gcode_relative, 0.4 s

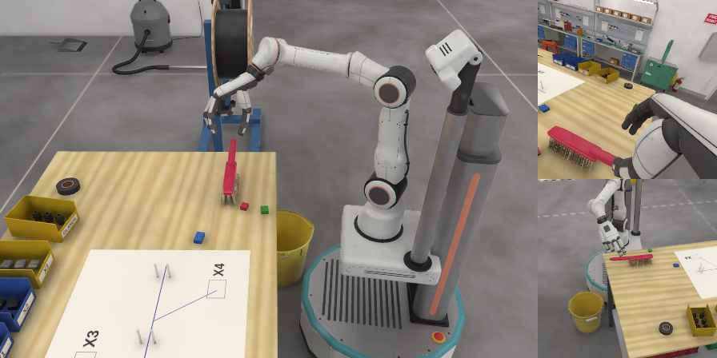R 592 -30 948, 1 37 -93, 98 19 8, 60, tips 21 26 177, 33 107 178, 9 107 178, -14 57 94, -30 56 85. Camera 254 1300 1774, 12 -79 -60, -99 -15 0

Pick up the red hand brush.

G91 G1 X-13.0 Y17.5 Z-46.9 A0.0 B0.0 C0.0 S47.7
M100 (thumb) 0.5 6.4 -1.0
M100 (index) 0.0 -4.4 -0.5
M100 (middle) 0.0 -3.8 -1.0
M100 (ring) 0.0 0.5 -2.2
M100 (little) -0.2 0.0 -1.1
